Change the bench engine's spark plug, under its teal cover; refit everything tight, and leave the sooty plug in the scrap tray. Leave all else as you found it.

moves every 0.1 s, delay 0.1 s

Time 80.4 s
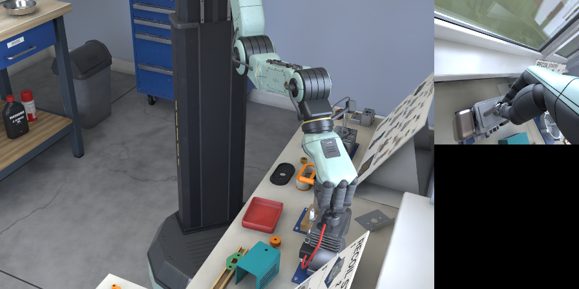C532 R561678466500600500529500404000t519544648i522569650m508553588r487548578e523637574

Rt502515495i503485495m500500496r500500496
Rm500500496
Rm500500496r500500497
Rm500500496r500501497
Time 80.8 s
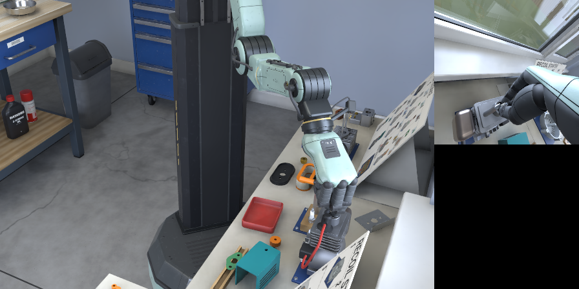C532 R561678466500600500529500404000t520544648i523568650m508552583r487548573e523637574

R500500500500498500500
R500500500500492500500m500500496r500501497
R500500500500486500500
R500500500500479500500m500501497r500501497
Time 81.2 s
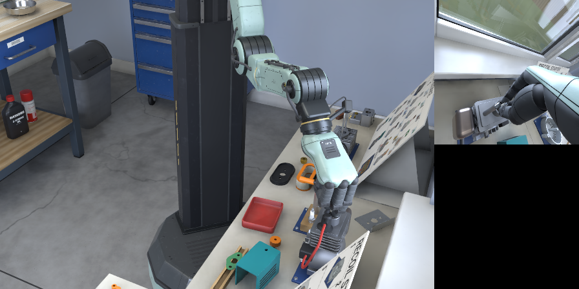C532 R561678466500600500540500408000t520544648i523568650m508552578r487550570e522637573

R500500500500473500500
R500500499501470500500
R499500499501469500500t503515495m500501499r500502499
R500500500500469499500
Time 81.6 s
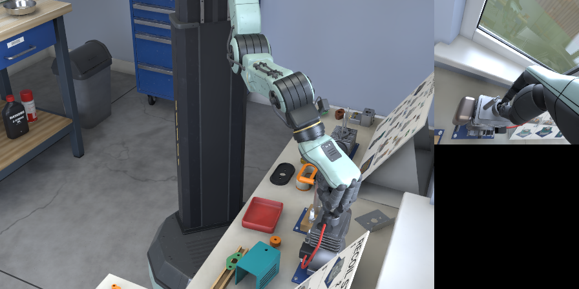C532 R561678466499600500576500435000t519545648i523568650m508554576r487551568e519632565

R500499500501469499500
R499499500501469500500
R500499500500471500500
R500498500500476500500
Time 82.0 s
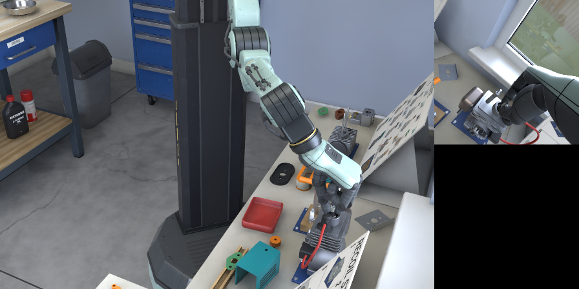C532 R561678466500600499597500477000t519545648i523568650m508554576r487552567e518622553

R500497500501481500500
R500494500501485500500
R500490500500489500500
R500485500500492500500t504515495
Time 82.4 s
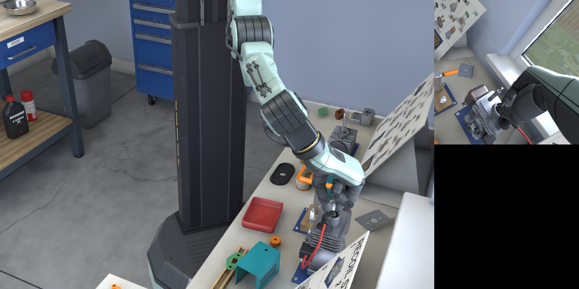C532 R562676466500600500600500499000t519545648i523568650m508554576r487552567e519615546

R499479501500495500500
R495471504
R490468510
R481478518
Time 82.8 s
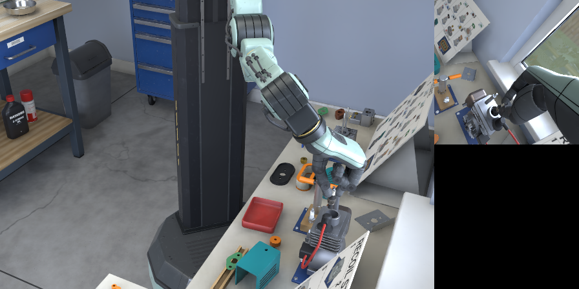C532 R560665467500600499600500505000t519545648i523568650m508554576r487552567e519613545

R473490525
R472499529499502500500
R475505530496503501500
R478510531494504501500
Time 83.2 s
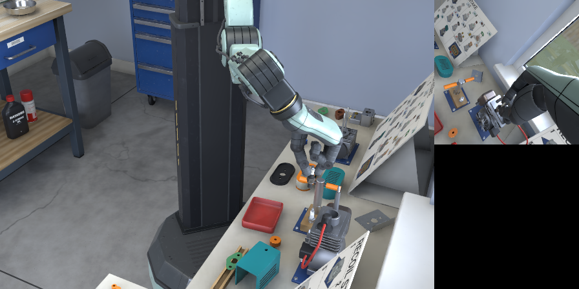C532 R548662479500600495600500503000t519545648i523568650m508554576r487552567e512628558

R480514531492505501500
R482518532490506501500t505515495
R483520533489507501500
R482520533489507501500
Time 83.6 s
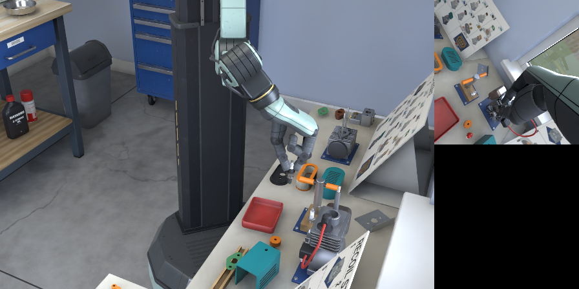C532 R539669493498598480600501493000t520544648i523568650m508554576r487552567e509642581

R482520533489507501500
R483522533489507501500
R483524532489506502500
R487530525491505501500
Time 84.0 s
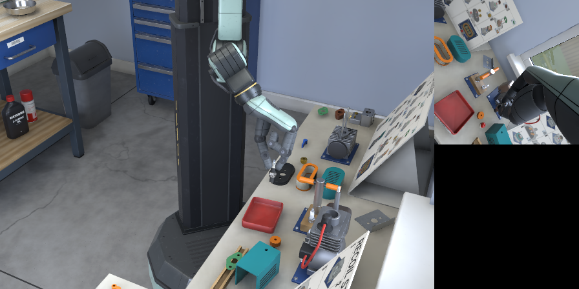C532 R531678507493593463599500483000t521544648i523568650m508554576r487552567e508651609

R492537515494503501500
R496537507
R499529502
R500518500500501500500
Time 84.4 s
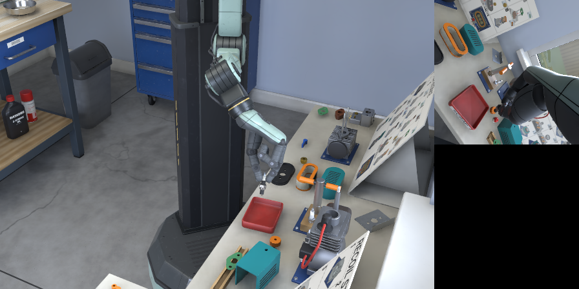C532 R529693511491591459598500480000t521544648i523568650m508554576r487552567e508652620

hold
hold
hold
R500502500
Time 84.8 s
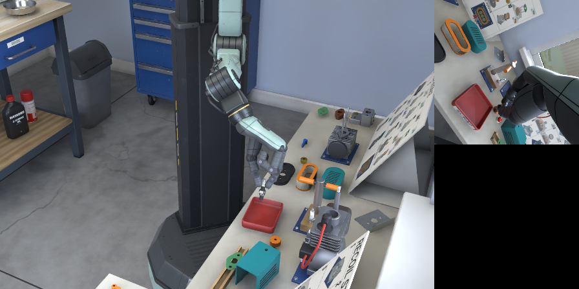C532 R529695511491591459598500479000t521544648i523568650m508554576r487552567e508652621

R501511500t503512496i501488496
R501521501t503510497i500490497
R501527502t503509497i500492497
R500529502499499500500t502507498i501492497
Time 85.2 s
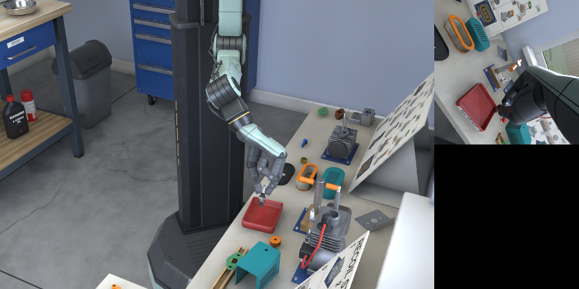C532 R529703511491591459598500479000t522544648i522569650m508554576r487552567e508652622

R500523501i501493497
R500516501500500500500t500506498i501493498
R500511501501500500500t499506498i501494498
R501508502502500499500t499505498
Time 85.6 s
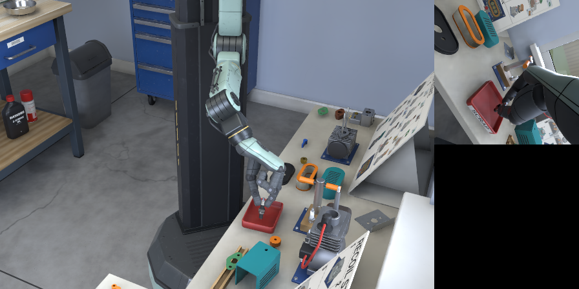C532 R529711512491591459598500480000t523544648i522569650m508554576r487552567e508652622

R501505503504500499500t499505499r500499501
R500505505506500499500m500500501
R501505505506500499500
R501506505506500499500
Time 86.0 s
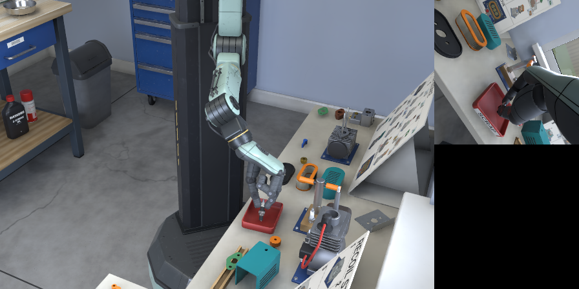C532 R529714514493593465598500480000t522544649i522569650m508554576r487551568e508652621

R501506504506500499500
R501506503507500498500
R500506502507500498500m500500501r500500501
R500507502506500499500
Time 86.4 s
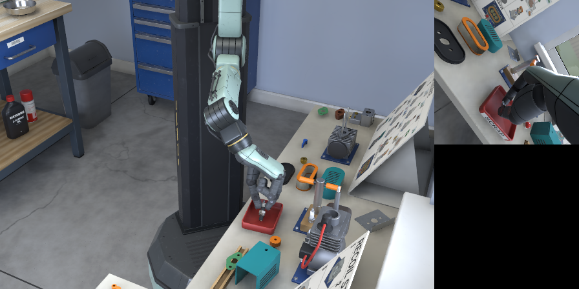C532 R530717516495597476598500480000t521543649i522569650m508554577r487551568e508651616

R500507501506500499500
R500506502506500499500
R500504501
R500501500501500500500
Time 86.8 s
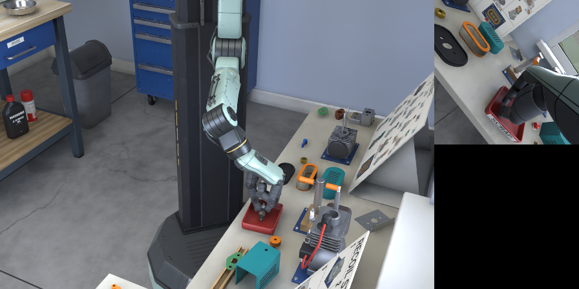C532 R530720517497598483598500480000t521543649i522569650m508554577r487551569e507651613

Rt499506498i501495499
hold
Rt499504499i500496499
Rt500501500i500498499
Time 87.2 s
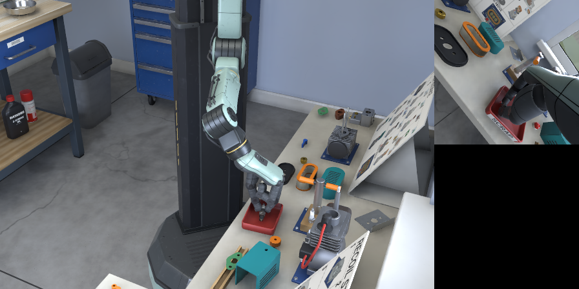C532 R530719517496598483598500480000t520544648i522569650m508554577r487551569e507651613

Rt501499500i500500499
Rt501499500
Rt501499500i500501500
Rt500499500i500501500
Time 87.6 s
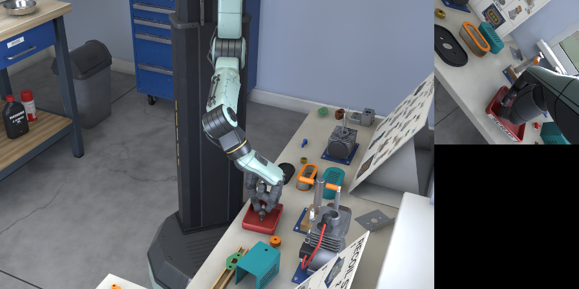C532 R530719517496598483598500480001t521542649i522570649m508554578r487551569e507651613

Rt500497500i499503500
Rt500494500i499506500m500500502r500499503
Rt499495500r500499506
Rm500497506r500499506
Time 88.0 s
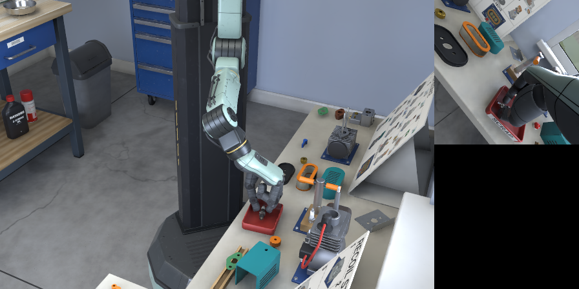C532 R530719517496598483598500480008t521537649i521575650m508554579r487550572e507651613

R500499500m500499505r500499506
R500490500m500500503r500498505
R501479500t499500500m500500503
R502473499501501500500m500500503
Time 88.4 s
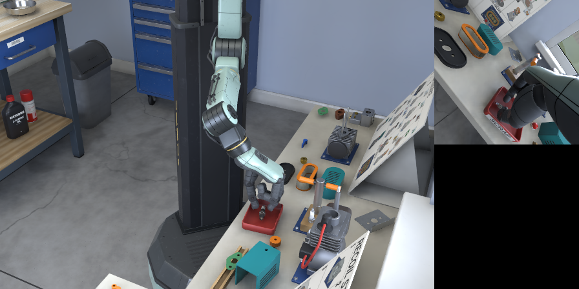C532 R530715517496598483598500480009t520536649i521576650m508553584r487548579e507651613

R504470498502502499500r500500501
R510466493506506498500m499500503
R517465488509510497500
R524468485510511497500m500500503
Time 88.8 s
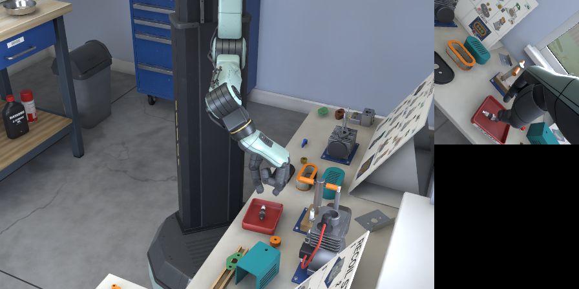C532 R535700514498600491596499471009t519536649i521576650m508552588r487548580e508651609

R530473483509510497500
R536481480505506498500
R539492479502502499500
R536503482
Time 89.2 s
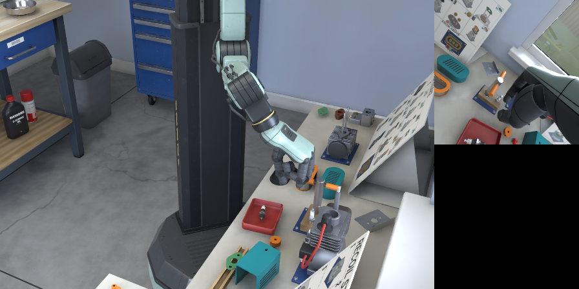C532 R548692507500600500592500462009t519536649i521576650m508552589r487548580e510649600

R530512485
R518518490
R508518495
R502512499
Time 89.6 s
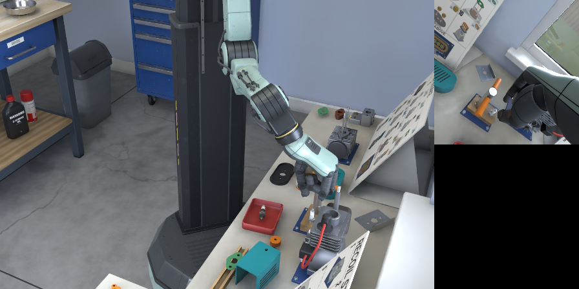C532 R559698501500600501592500462009t519536649i521576650m508552589r487548580e514646592

R500504500
hold
hold
R500507500
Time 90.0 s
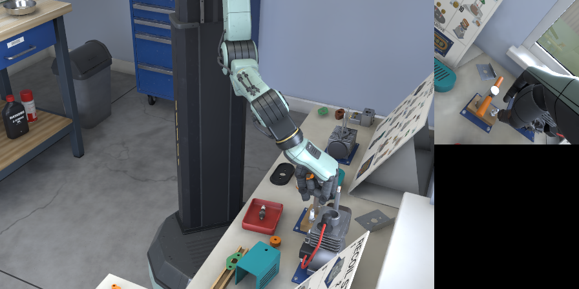C532 R559699501500600500593500462009t519536649i521576650m508552589r487548580e514647593

R500514500
R500518501
R501521500
R501518499r500501501
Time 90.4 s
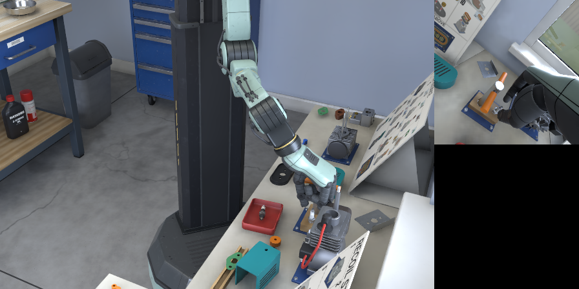C532 R559706501501600499592499462009t519536649i521576650m508552589r487548579e514647593

R501515500
R502509500r500501502
hold
hold
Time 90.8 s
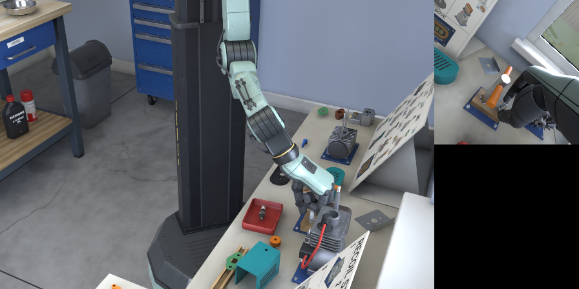C532 R559710502502600499592498461009t519536649i521576650m508552589r487548580e513647594

Rt500504500i500498501
Rt500506500i500497501r499500500
Ri500496500
Rt500505500i501493500
Rt500505500i501494500r500501500
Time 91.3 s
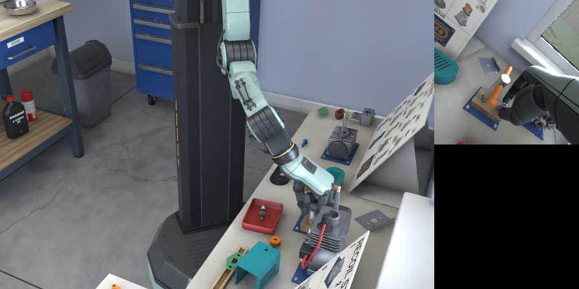C532 R559710501502600499592498461001t519542649i521572650m508552590r486548580e513647594

Rt500505500i501494500
Rt500503499i500496499
Rt501508497i502490496m500500498r500500498
Rt502514495i503484494m500499496r500500496
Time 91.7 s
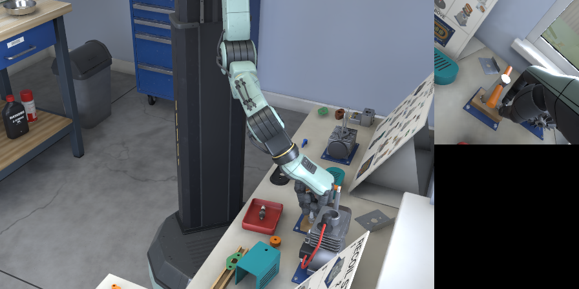C532 R559710502502600499592498461000t519544649i521569651m508552589r486548579e513647594

Rt502517494i503483494
Rm500500496r500500497
Rm500500496r500500497
Rm500500496r500501497
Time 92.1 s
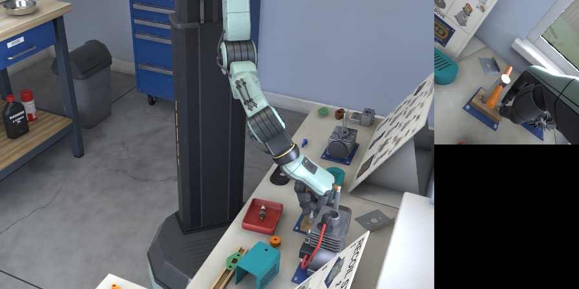C532 R559710501501600499592498461000t519545648i522568650m508552584r486548574e513647593

Rm500500496r500501497
Rm500500496r500501497
R501497500
R501490500m500501497r500501498
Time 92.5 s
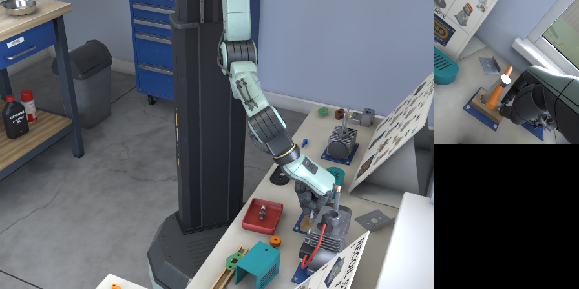C532 R559709501501600500592499462000t519545648i522568650m508552579r486549570e514647593

R501483500t503513496i502486495
R500480500t502508498i501491497m500501498r500501498
R499475500t502507498i501493498m500501498r500502499
R499467500
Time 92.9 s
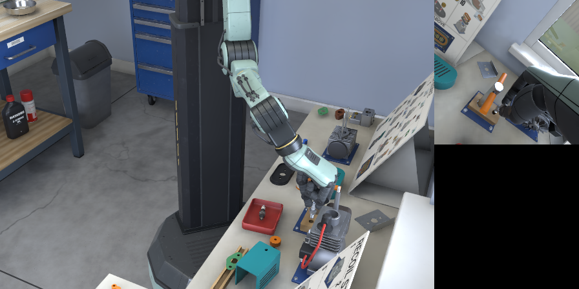C532 R559702502500600500592500462000t519544649i522568650m508553577r486550568e514647593

R497461498t502509497i501492497
R493457496t502510497i501490497
R491455491t503512496i502488496
R491456484t503513496i502486496
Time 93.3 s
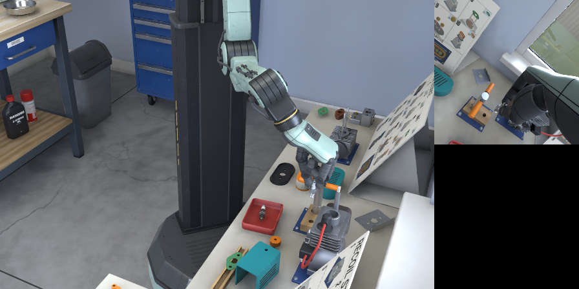C532 R557682500500600499592499462000t519545649i522569650m508554576r486552568e514645589

R492459476t503515495i503485494
R493462470t503516495i503483494
R497467466501499500500t502514496i502486495
R501473464500497500500t502509497i501491497r500500499
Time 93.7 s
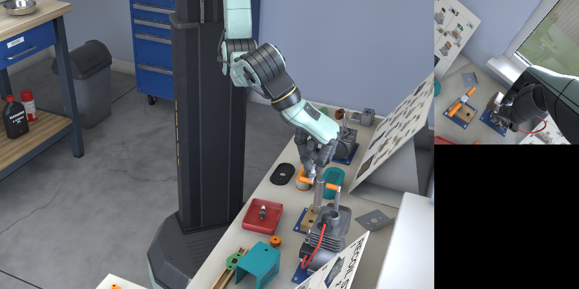C532 R554665487500600500593500462000t520545649i522568650m508554576r486552568e514638573

R506483465500493500500t502508497i501492497
R511494467500490500500t502510497i501490497
R515501469499488500500t502513496i502488496
R515508473499489500500t502514495i502486495
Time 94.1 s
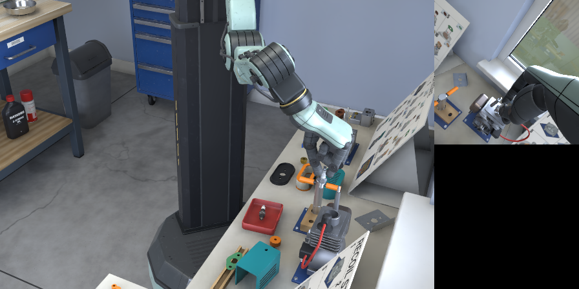C532 R558661472500600501597500476000t520545648i522569650m508554576r486552567e517625556

R513513478499491500500t503515495i503484494
R508517488499495500500t503516495i503483494
R503519496499498500500
R501513500
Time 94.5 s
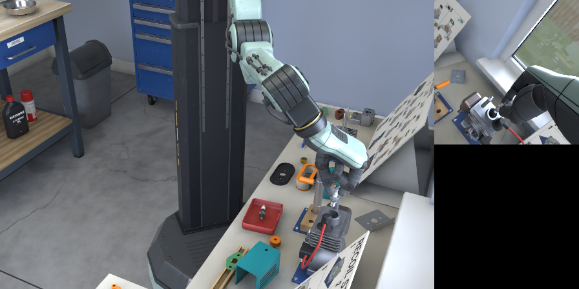C532 R562667466500600501599500485000t520545648i522568650m508554576r486552567e519618549

hold
Rt503514496i502486495
Rt502509497i501491497
R499501500t502507498i501493498
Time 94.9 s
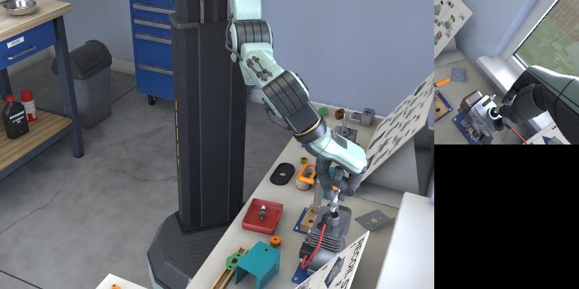C532 R562669466500600500599500485000t520545649i522568650m508554576r486552567e519619550

R498505498504500498500
R497509495508500495500r500500501
R497509494509501495500t502509498i501491497
R498508495507501496500t502510497i502489496
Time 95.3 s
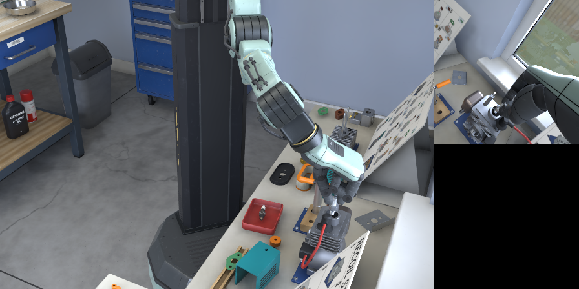C532 R561672464505599510599496485000t520544649i522569651m508554576r486552567e517612544

R498507496506500496500t502512496i502487495
R499506498504500497500t502514495i502486495
R499504499502500499500t502516494i502485494
R500505500t502514495i502486495
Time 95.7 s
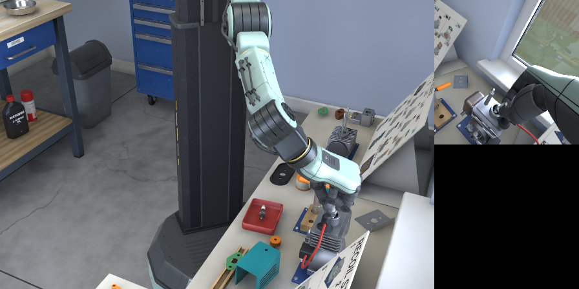C532 R561675464509598517599493484000t520545648i522568650m508554576r486552568e517602537

R500504499t502509497i501491497r500500499
R500503500t502507498i501493498
hold
hold
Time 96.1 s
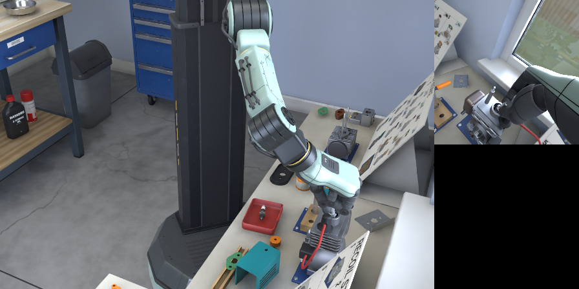C532 R561676463509598517599494484000t520544648i522569650m508554576r486552567e517601536

R500500500497500500500r500500501
R500500500495500501500
R500500501494500501500t501508498i501491498
R501499501493500501500i501492498
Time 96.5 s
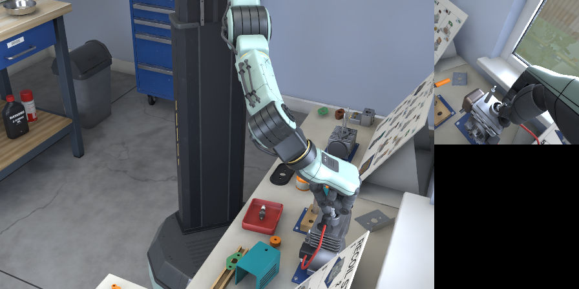C532 R561676463508599510599493485000t520544649i522569651m508554576r486552568e517609541

R501501503493500501500
R501501504493500501500
R500501504494500501500
R500501504
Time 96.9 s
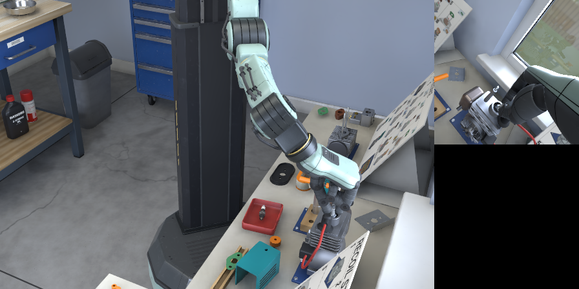C532 R561676464507600500599494485000t520544649i522568651m508554576r486552568e517618549

R501501503499500500500
R501501502500500500500
R500501501
hold
